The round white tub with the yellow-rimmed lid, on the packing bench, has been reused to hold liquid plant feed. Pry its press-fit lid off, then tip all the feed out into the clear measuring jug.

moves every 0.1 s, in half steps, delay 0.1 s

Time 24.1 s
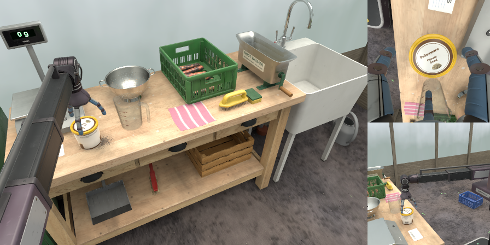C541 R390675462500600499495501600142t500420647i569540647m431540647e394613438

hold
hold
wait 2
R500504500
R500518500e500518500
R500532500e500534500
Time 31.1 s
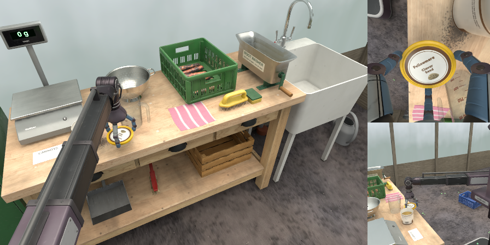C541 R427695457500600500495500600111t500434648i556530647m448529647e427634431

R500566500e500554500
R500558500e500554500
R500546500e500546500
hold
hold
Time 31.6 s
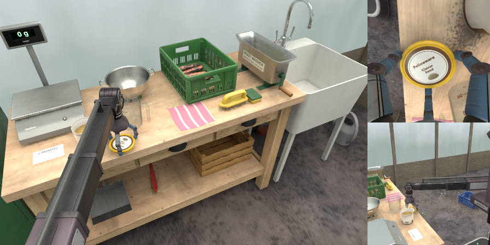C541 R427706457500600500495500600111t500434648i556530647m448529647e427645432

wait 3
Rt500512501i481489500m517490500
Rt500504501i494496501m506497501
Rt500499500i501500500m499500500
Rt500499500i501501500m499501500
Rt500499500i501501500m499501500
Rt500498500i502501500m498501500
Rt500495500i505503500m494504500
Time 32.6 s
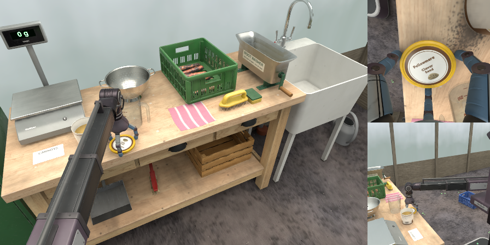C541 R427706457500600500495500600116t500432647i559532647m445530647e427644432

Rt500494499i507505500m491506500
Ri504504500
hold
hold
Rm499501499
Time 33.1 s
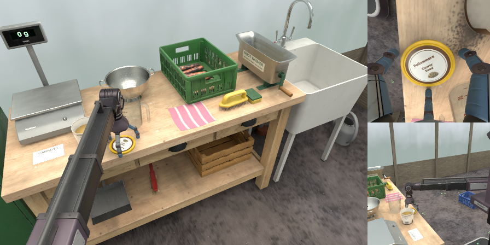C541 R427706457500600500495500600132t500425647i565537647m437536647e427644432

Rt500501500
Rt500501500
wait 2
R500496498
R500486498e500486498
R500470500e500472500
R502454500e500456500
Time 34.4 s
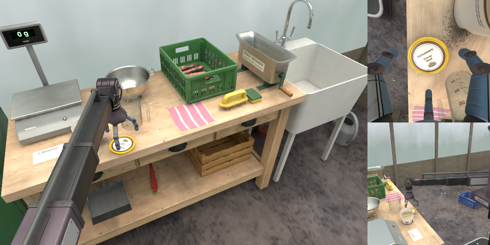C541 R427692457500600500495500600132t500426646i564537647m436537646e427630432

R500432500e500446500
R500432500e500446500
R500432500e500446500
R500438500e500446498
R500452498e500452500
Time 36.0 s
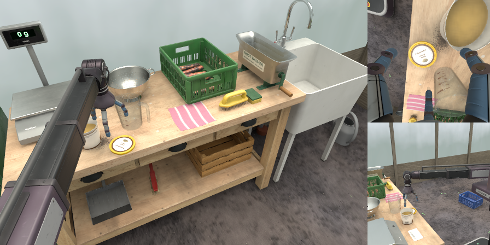C541 R414676458500600500482500598138t500423646i567539647m434539646e413614433

R390500514500468500500
R394500513500470500500
R415500509500474502500
R442500506500482502500
R473500503
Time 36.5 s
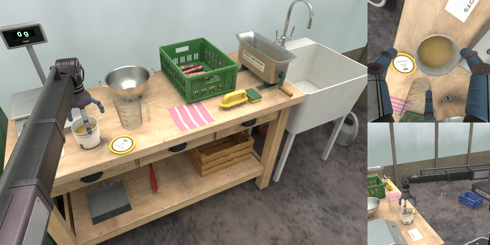C541 R391676461500600500460500591138t500423646i567539647m434539646e395614436

R489500502500496500500
hold
hold
hold
R500504498
R500518498e502518498
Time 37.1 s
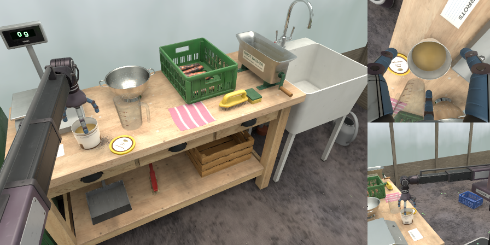C541 R389676461500600500457500590138t500423646i567539647m434539646e393614437

R500536500e500536498
R500554500e502548500
R500564500e502554500
R500566500e502554500
R500560500e502554500
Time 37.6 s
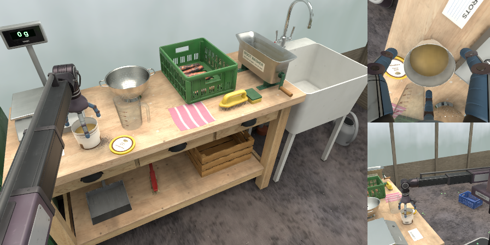C541 R389684461500600500457500590138t500423646i567539647m434539646e393624437

R500550500e500550500
hold
hold
hold
hold
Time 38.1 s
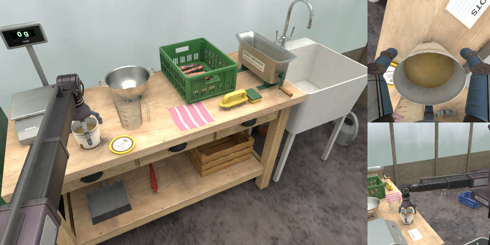C541 R389692461500600500457500590138t500423646i567539647m434539646e393631437

hold
Rt500505500i498499500m503498500
Rt500510500i493496500m508495500
Rt500513500i490494500m511493500
Ri490494500m511493500
Rt500506500i490494500m511494500
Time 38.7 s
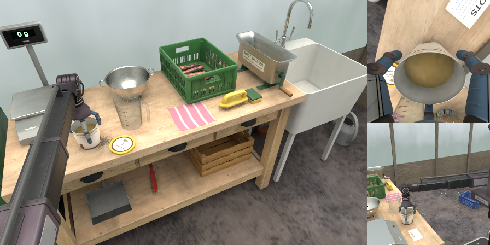C541 R389692461500600500457500590114t500436646i557533647m444532646e393630437

Rt500504500i490494500m510494500
Rt500504500i491495500m505497500
Rt500506500i501501500m501500500
Rt500508500
Rt500499500i495497500m506497500
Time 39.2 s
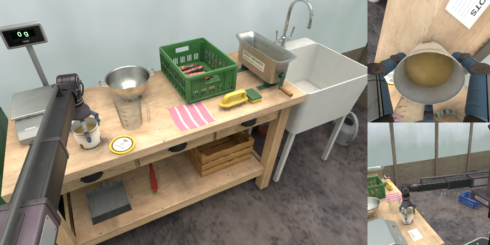C541 R389692461500600500457500590102t500443647i553531647m450529646e393630437

Rt500502501i486492500m513492500
Rt500507501i480488499m519488499
Rt500509500i481490499m518490499
R502500498
hold
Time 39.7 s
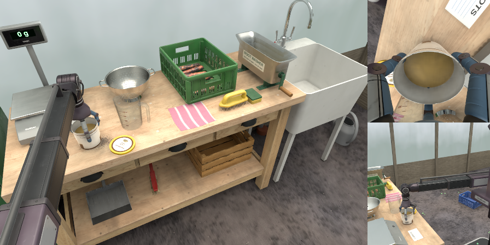C541 R389692461500600500457500590099t500442647i551529647m451527646e393630437

hold
R502496498
R500482500e502484500
R500464500e500466500
R500444500e500452502
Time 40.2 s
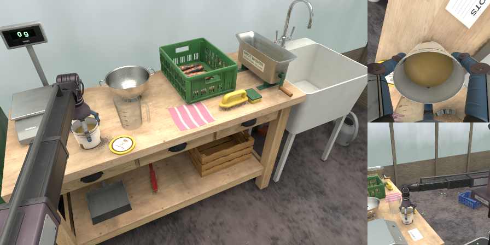C541 R389690462500600500457500590099t500442647i551528647m451527647e393628437

R501426496e500446500
R500426498e500444500
R500434498e500446500
R500446498e500456500
Re500474500
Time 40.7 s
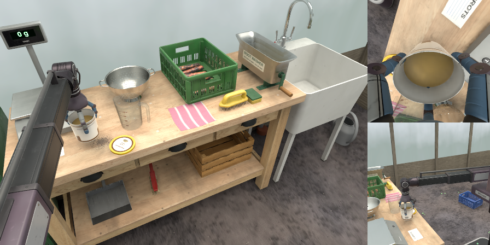C541 R389677461500600500457500590099t500442647i551528647m451527647e393616437

hold
R500500500
hold
hold
hold
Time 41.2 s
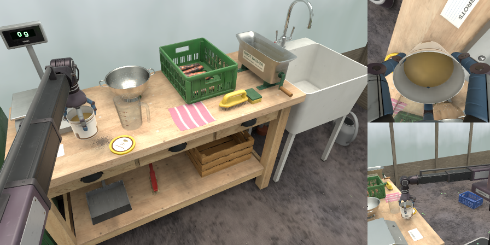C541 R389676462500600500457500590099t500442647i551528647m451527647e393614437

R503498519501502506500
R507498542502502513500
R513496572502502523500
R515492586502500531500
R514486588503500539500
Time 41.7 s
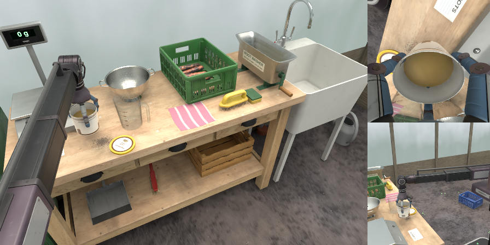C541 R390675472489599501458495591099t500442647i551528647m451526647e400614446

R514482580505500542500i482492499m518493498
R512480557504500535500
R508484536504500525500
R505488515
hold
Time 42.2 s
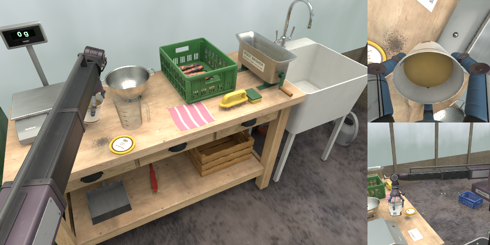C541 R391672485466594503461483590099t500442647i550528647m451526647e414614458

hold
hold
R500498498
hold
R506496501501500504500
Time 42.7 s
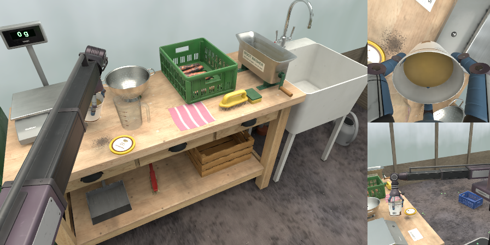C541 R391672485466594503461483590099t500442647i550528647m451526647e414614458

R517492505500500510500
R528486511501498516500
R536480515502498523500
R534474514503500527500
R528472511503500529500t500510500i484491499m519494498
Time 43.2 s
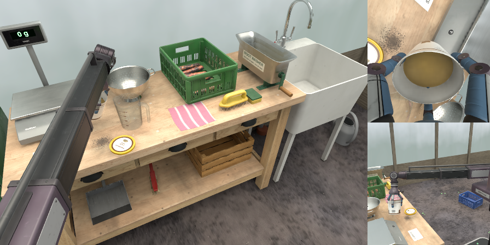C541 R396669488455589504463477590099t500442647i550528647m451526647e424614460

R527470509503500529500
R529468509501500529500
R535464510501500527500
R536462513503500527500
R536464513504500525500
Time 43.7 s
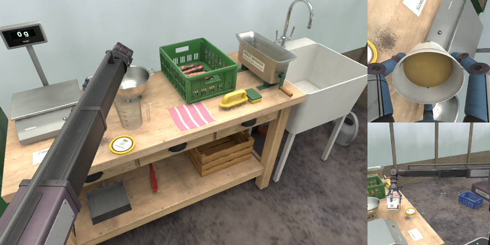C541 R402663490438578505468469590099t500441647i550528647m451526647e439614462

R533466510504500525500
R531468508502500523500
R525468507502500521500
R519470506501500518500
R514472503501500516500
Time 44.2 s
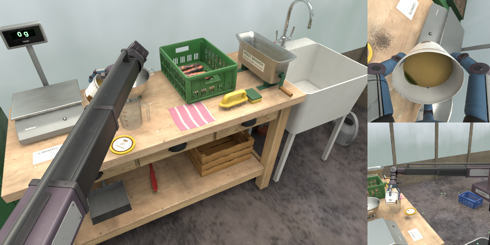C541 R408656493426567506474463589099t500441647i550528647m450526647e451614464

R510472500501500516500
R509474498501500514500
R509474498501500514500
R508476499502500513500
R506476499502500513500m520495498
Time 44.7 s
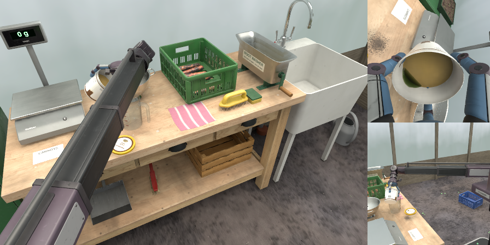C541 R410651493420559507478460589099t500441647i550528647m450526647e456614464

R504478499502500513500
R505476497502500513500
R505476497502500513500
R505476497500500512500
R505476497500500512500
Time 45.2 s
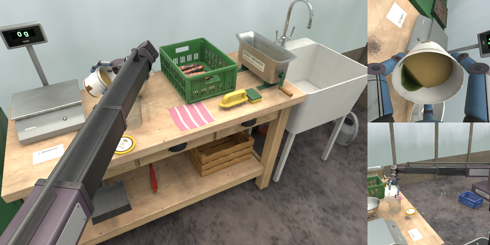C541 R410647493415552507481457588099t500441647i550528647m450526647e459614464

R505476497500500512500
R505474497502500513500
R504478499502500511500
hold
R502492498
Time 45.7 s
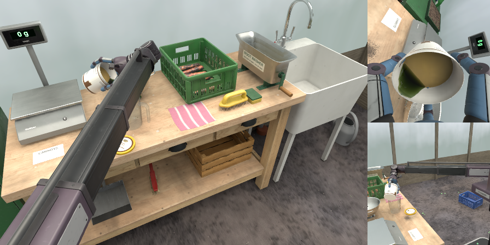C541 R411643493411546508485456588099t500441647i550528647m450526647e461614464

hold
hold
hold
Ri485491499m521496498
R501494496
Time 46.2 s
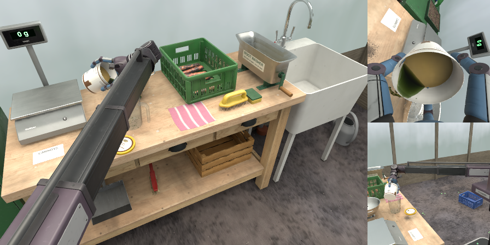C541 R411643493411546508485455588099t500441647i550527647m450526647e461614464

R501494496499500504500
hold
hold
hold
R503494496
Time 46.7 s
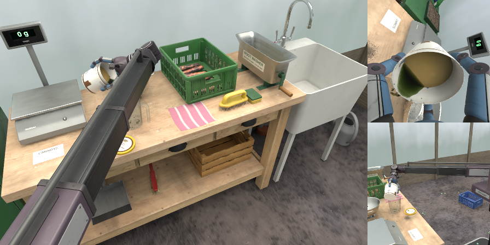C541 R411643493411545507485456588099t500441647i550527647m451526647e461615463

hold
R503496496
R502508498e502512500
R500526498e502530500
R500546498e500546500
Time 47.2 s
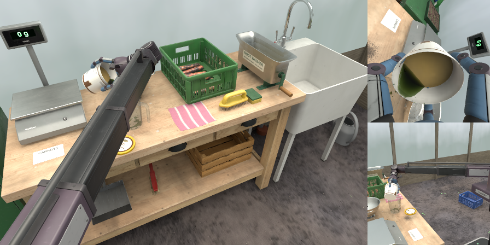C541 R411645493411545507485456588099t500441647i550527647m451526647e462617463

R500556498e500554500
R502556498e500556500
R502548498e502554500
R502532498e502540500
hold
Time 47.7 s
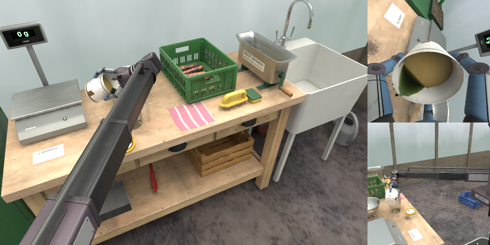C541 R411657493411545507485456588099t500441647i550527647m451526647e462629463

hold
hold
hold
hold
hold
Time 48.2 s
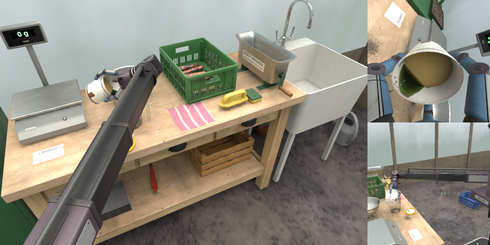C541 R411657493411545507485456588099t500441647i550527647m451526647e462629463

R502490498502500502500
R502488498503500505500
R504482499502500509500
R505478497502500513500
R505474497501500514500
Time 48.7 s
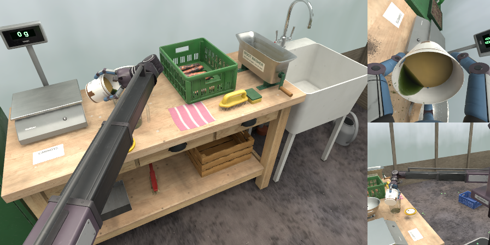C541 R411655493410542508486454588099t500441647i550527647m451526647e463629463

R504472499501500514500
R502472498502500513500
R502472498502500513500
R503472496502500513500
R505472497500500512500
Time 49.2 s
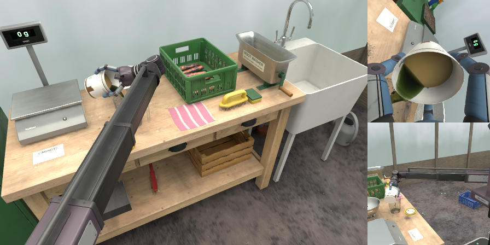C541 R412650493406533508491452587099t500441647i550527647m451526647e465629463

R505470497499500514500
R505470497501500514500
R505470497502500513500
R505472497502500513500
R504472499502500513500
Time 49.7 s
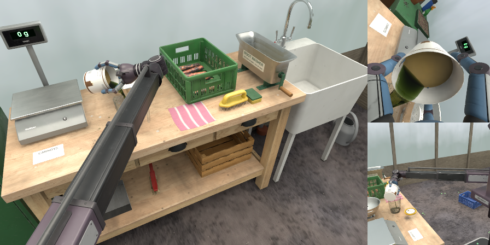C541 R412645493404525509495451587099t500441647i550527647m451526646e467629463

R504472499502500513500
R504478499
hold
R502492498500500502500
hold
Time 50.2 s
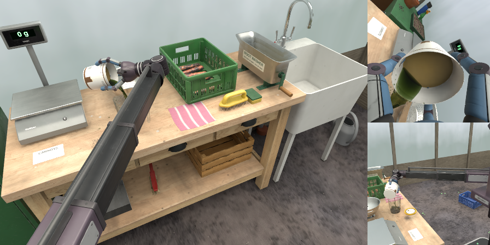C541 R413642493402520509498450587099t500441647i550527647m451526646e468629463

hold
hold
R500500498
R500514498e500518500
R500534498e500536500
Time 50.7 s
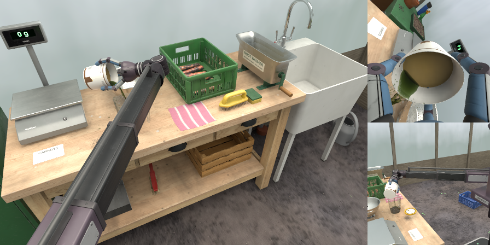C541 R413642493402520509498451587099t500441647i550527647m451526646e468630463

R500550498t499511500i484492499m519495498e500550500
R500560498e500556500
R500556498e500554500
R500548498e502554500
R500530498e502540500
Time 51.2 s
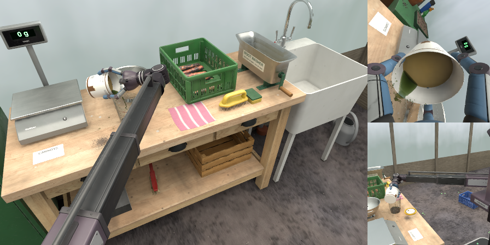C541 R413655493403521509497451587099t500441647i550527647m451526646e468642463

hold
hold
hold
hold
hold
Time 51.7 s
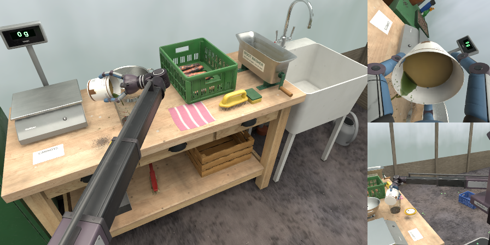C541 R413657493402520509498451587099t500441647i550527647m451526646e468645463

R502494498
R504490499501500504500
R504482499501500508500
R507476497500500512500
R505472497499500514500
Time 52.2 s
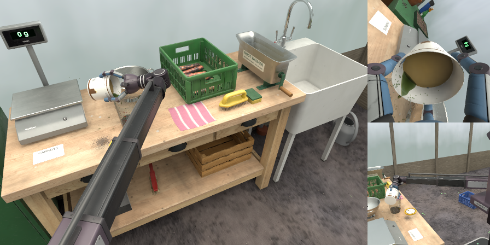C541 R413655493402517509499451587099t500441647i550527647m451526646e469645463

R507472497501500514500
R504470499501500514500
R507472497502500513500
R507470497502500513500
R507468497502500513500
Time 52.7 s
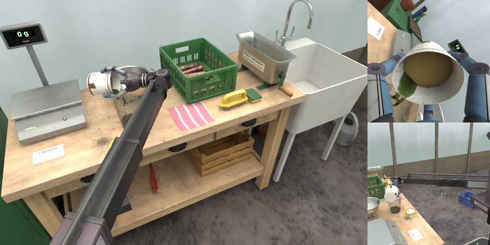C541 R415650493401508509504450587099t500441647i550527647m451526646e471645463

R505468497502500513500
R504468499501500514500
R505472497501500514500
R506472499501500514500
R507472497501500514500
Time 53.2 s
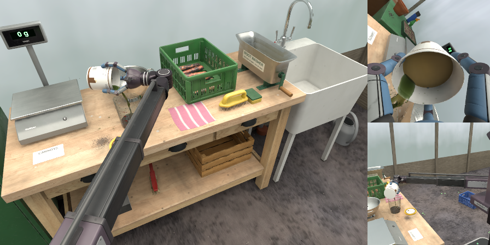C541 R416644493400498509509450586099t500441647i550527647m451526646e472645463

R506470499502500513500
R505470497502500513500
R502478498
hold
R500492498500500502500
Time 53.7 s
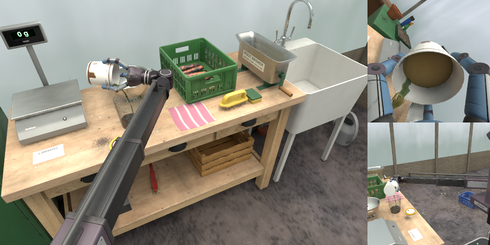C541 R417640493401491509512450586099t500441647i550527647m451526646e473645463

hold
hold
hold
hold
hold
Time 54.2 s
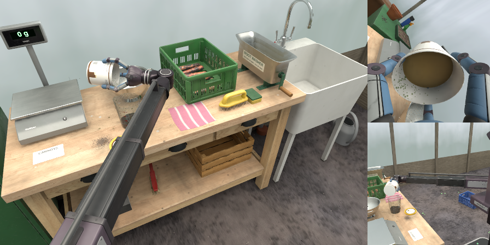C541 R417639493401491509512450586099t500441647i550527647m451526646e473645463

hold
hold
hold
R500492498
R500480498e500484502
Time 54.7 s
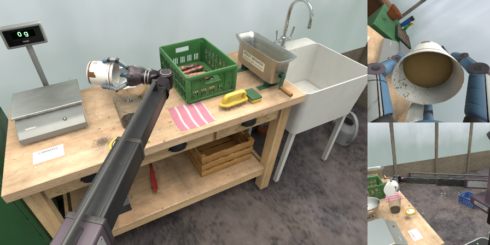C541 R417639493401491509512450586099t500441647i550527647m451526646e473645463

R500462498e500468502
R500442498e500452502
R500428498e500446502
R500428498t499510501i485491499m520495499e500446502
R500432498t499510501e500446502
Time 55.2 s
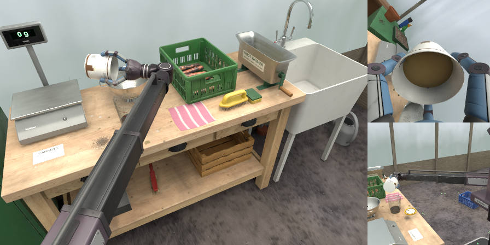C541 R417629493401490509513450586099t500441647i550527647m451526646e473635463

R500436498t499511501e500446502
R500442498t499511500i485492499e500446502
R500456498e500454502
hold
hold
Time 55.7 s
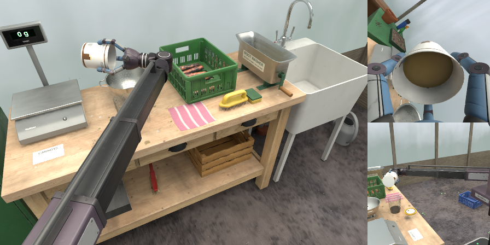C541 R417619493401491509512450586099t500441647i550527647m451526646e473624463

hold
hold
hold
R487506483501500496500
R472522466498498487500
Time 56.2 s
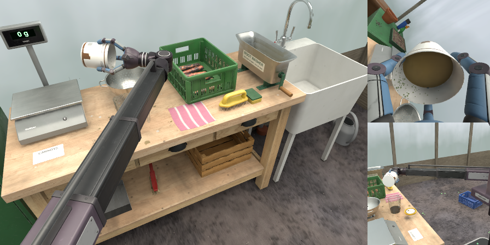C541 R417619492401492509512450586099t500441647i550527647m451526646e472624462

R456548451498498475500
R453568447496498465500
R458582450497500459500t499510500
R464588455496500457500t499510500
R468588462496500455500t499510500m521495499
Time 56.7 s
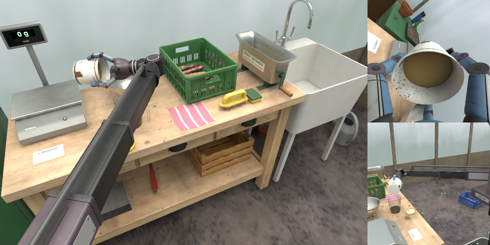C541 R407635482402518508498451587099t500441647i550527647m451526646e463624452

R470586466496500455500t499511500
R473584469496500455500t499511500
R475582469496500455500t499511500
R475578471496500455500t499510500
R474576473496500455500t499510500
